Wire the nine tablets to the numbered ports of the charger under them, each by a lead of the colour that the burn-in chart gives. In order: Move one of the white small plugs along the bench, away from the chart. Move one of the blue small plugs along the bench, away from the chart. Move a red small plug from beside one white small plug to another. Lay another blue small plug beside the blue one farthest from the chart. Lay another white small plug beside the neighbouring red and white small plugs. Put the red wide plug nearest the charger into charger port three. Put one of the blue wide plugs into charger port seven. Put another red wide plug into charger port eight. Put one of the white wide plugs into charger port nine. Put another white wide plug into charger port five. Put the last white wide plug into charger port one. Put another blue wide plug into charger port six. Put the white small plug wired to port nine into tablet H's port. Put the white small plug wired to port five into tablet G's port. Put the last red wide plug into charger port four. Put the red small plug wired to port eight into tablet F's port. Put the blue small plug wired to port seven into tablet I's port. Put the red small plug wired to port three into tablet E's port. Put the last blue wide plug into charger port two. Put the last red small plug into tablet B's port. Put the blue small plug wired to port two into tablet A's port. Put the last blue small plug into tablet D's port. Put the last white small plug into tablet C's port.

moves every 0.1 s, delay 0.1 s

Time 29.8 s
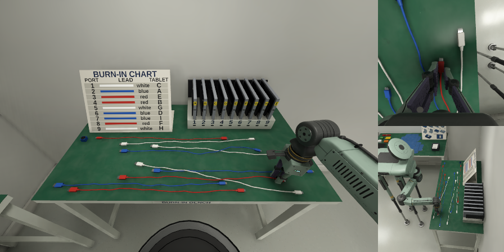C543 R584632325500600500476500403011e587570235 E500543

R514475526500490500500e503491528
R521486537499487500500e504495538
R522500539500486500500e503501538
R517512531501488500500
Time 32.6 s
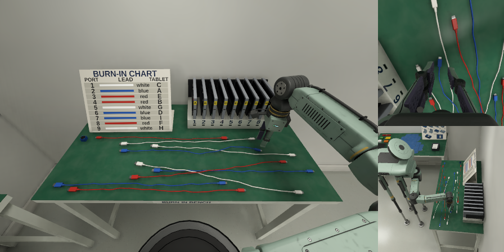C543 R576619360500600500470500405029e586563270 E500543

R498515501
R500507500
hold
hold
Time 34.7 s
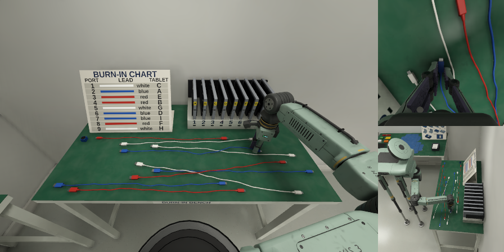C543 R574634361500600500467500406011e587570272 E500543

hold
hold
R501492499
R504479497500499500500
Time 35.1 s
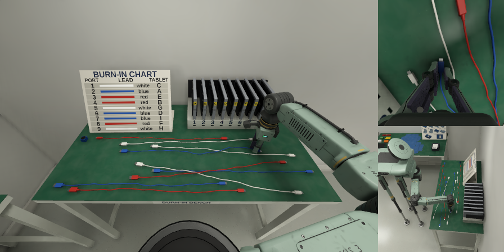C543 R574633361500600500467500406011e587570272 E500543

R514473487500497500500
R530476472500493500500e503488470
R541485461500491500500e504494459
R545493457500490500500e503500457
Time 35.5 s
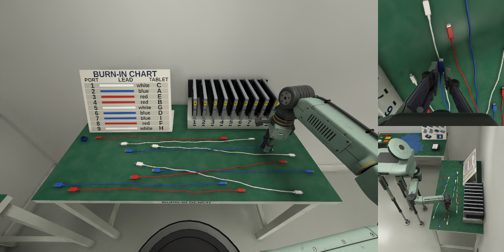C543 R583623353500600501474501403012e587565264 E500543

R546499456499489500500e501502459
R546501457499489500500e499503462
R545502458499490500500e498505466
R542505460500491500500e497504470
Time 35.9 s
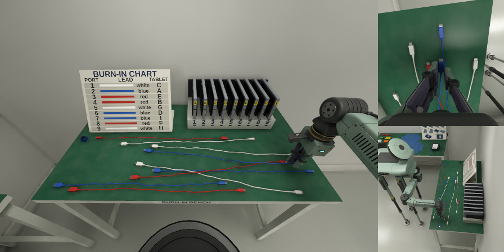C543 R601622336500600501488501401011e588566246 E500543

R534512468500492500500
R523520479499495499500
R513523488499497499500
R506520495
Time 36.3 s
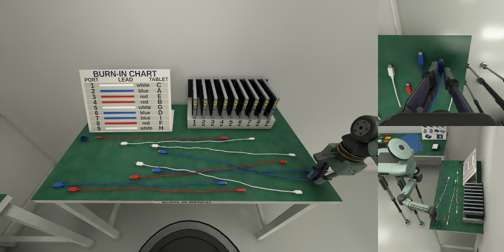C543 R616628321499600500500500400011e587569236 E500543

R501513499
R499506500
hold
hold
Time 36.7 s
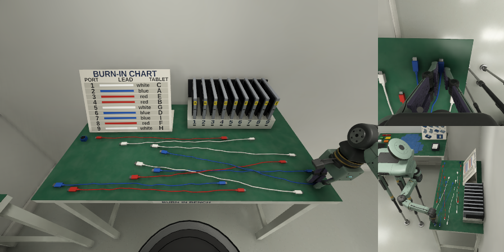C543 R617633321500600500501500400011e587573235 E500543

R500500500500500500500
hold
hold
hold
R500500500500500500518
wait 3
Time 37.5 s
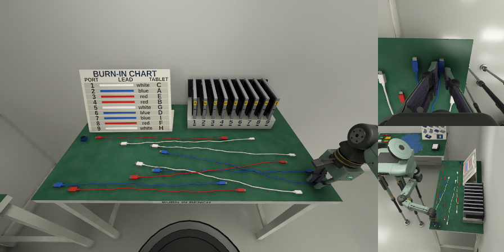C543 R617633320500600500501500400013e587573235 E500543

hold
hold
R499495501
R498482503
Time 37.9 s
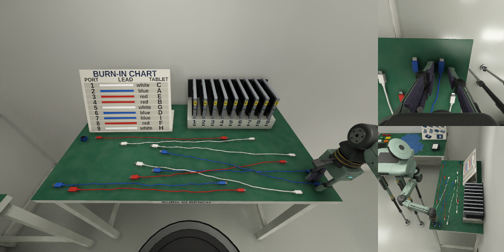C543 R617633320500600500501500400029e587573235 E500543

R492472510
R481470524
R471476538e502484529
R465485546500499501500e502487537
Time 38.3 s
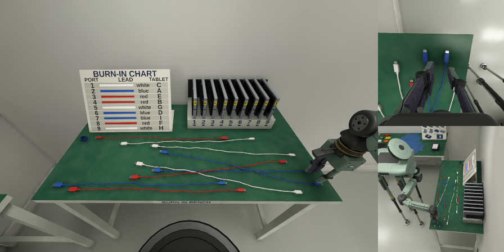C543 R613622326500600501501501400029e587568239 E500543

R461492550e501492542
R462495550
R462495549
R462495549500499500500
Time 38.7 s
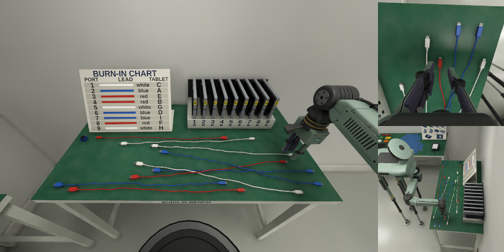C543 R597617347500600500502500400029e588564257 E500543

R463497547e491495547
R465500545e489496543
R469504539e489501538
R476514530
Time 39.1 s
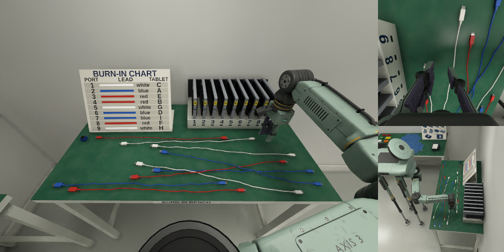C543 R580616368499600499502499400029e584563278 E500543

R485521520
R494521509
R499516502
R500508500
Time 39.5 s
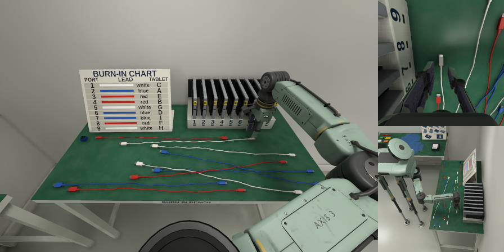C543 R573624377500600499502499400029e581567288 E500543

hold
R500500500
hold
R500502499500499500490
R499506499500498500500
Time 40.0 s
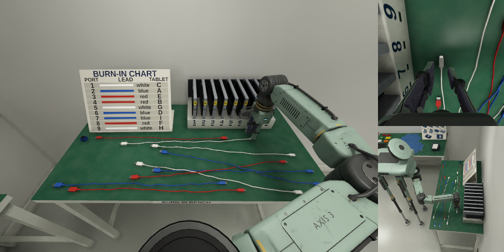C543 R573626377500600500502500400029e582568287 E500543

R499510499
R499512499500499499500
R499511499e501502497
R499509499e501502497
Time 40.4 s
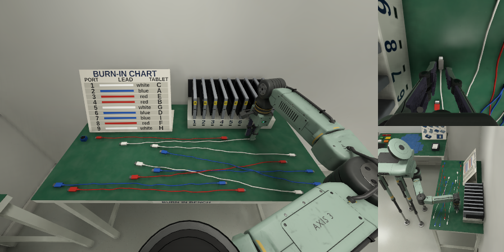C543 R573630377500600500505500400019e582570287 E500543

R500507500e500502500
R501505500
R500502500
hold
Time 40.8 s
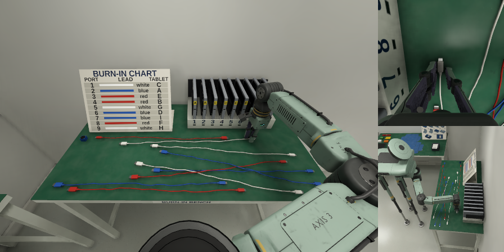C543 R572633377500600500505500400019e582571287 E500543

hold
R500501500500500500481
hold
hold
hold
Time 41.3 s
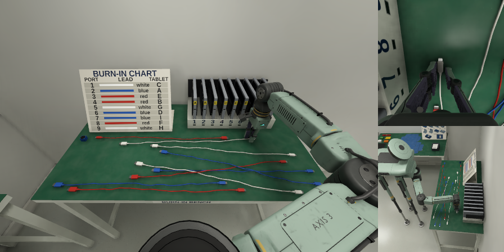C543 R573633377500600500505500400015e582571287 E500543

hold
hold
hold
hold
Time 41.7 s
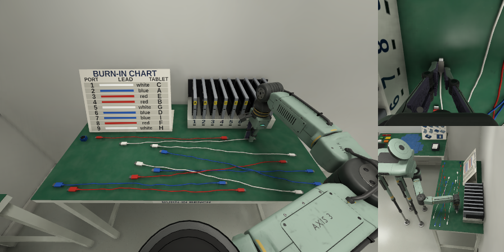C543 R572633377500600500505500400011e582571287 E500543

R501495500
R503482498
R511473492
R527475481500501500500e506488480
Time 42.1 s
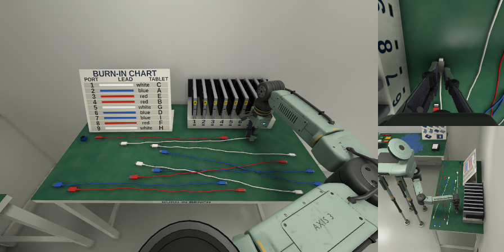C543 R573629376500600500505500400011e582569286 E500543

R539484473500502501500e508490473
R542497471500503501500
R537508474
R526518483
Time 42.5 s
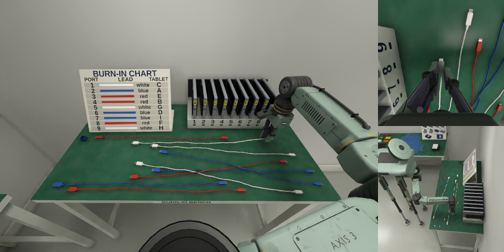C543 R588622366500600501502501400011e585566276 E500543

R515524490500501499500
R507522496
R502514499
R500506500500500500500
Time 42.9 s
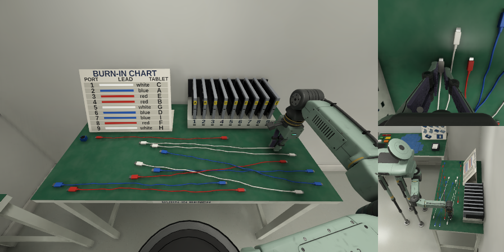C543 R595631361500600501501501400011e587571270 E500543

hold
hold
R500500500500500500522
hold
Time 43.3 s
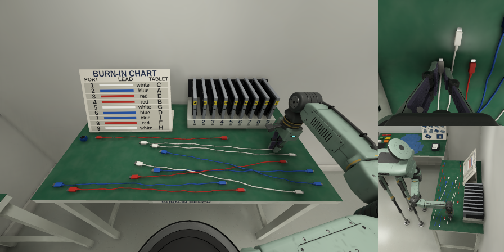C543 R596632361500600501501501400011e587572270 E500543

hold
hold
hold
hold
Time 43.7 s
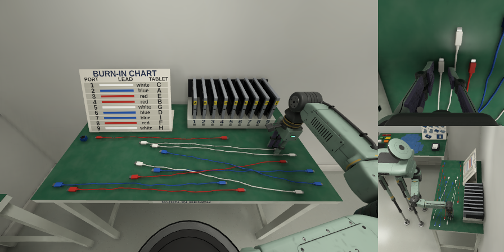C543 R596632361500600501501501400033e587572271 E500543

R500500500
R498489500e499489501
R494474502
R479468507500500498500
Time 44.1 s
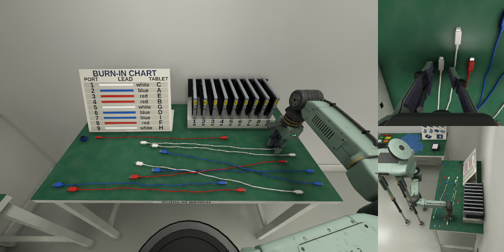C543 R595629361500600500501500400033e587570270 E500543

R460470513500500497500
R448480516499501497500e493484519
R442487518499501497500e491485525
R439492519500500496500e489488529
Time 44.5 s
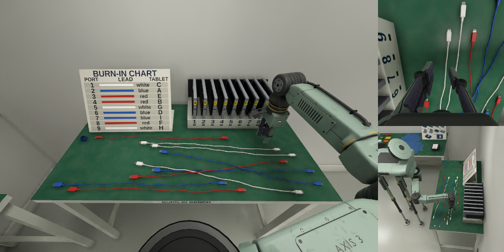C543 R577618367505600500500500400033e585563276 E500543

R439493520500500496500e486490533
R442495518500500497500e484491534
R446499517500500497500e483493533
R455507514500500498500e485499529
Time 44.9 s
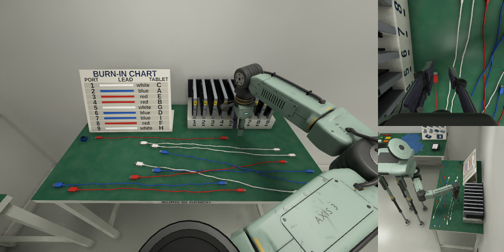C543 R551616375511599500500500400033e579558289 E500543

R467516510500500499500
R482521506
R494520502500500500500
R499513500
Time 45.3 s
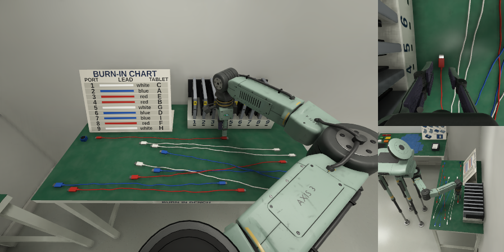C543 R539623379513599499500499400033e574560299 E500543

R500505500
hold
hold
R500505499501500500490
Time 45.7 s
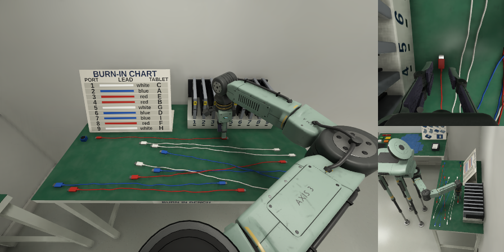C543 R539625379513599499500499400033e574562300 E500543

R499510499
R499512499500501500500
R499511499e500503501
R500510500e500501500
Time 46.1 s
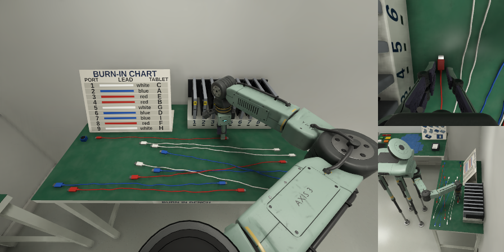C543 R538629378513599500499500400023e575564300 E500543

R500508500
R500505500
R500503500
hold
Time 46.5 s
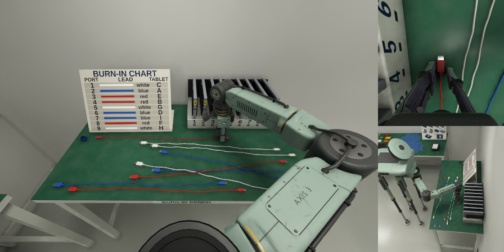C543 R538632378513599500499500400023e575564300 E500543

R500501500
hold
hold
R500501500500500500477
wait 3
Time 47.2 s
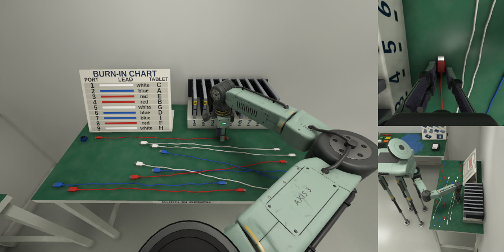C543 R538632379513599500499500400017e575565300 E500543

hold
hold
hold
hold
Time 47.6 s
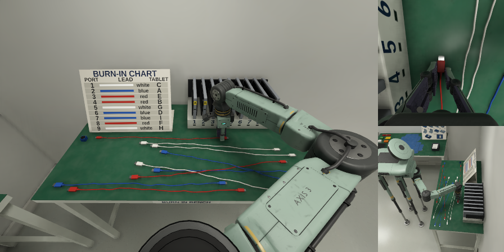C543 R538632378513599500499500400015e575565300 E500543

R500497500500497499500
R498491500500491499500
R497488500500485499500
R496490500500478499500
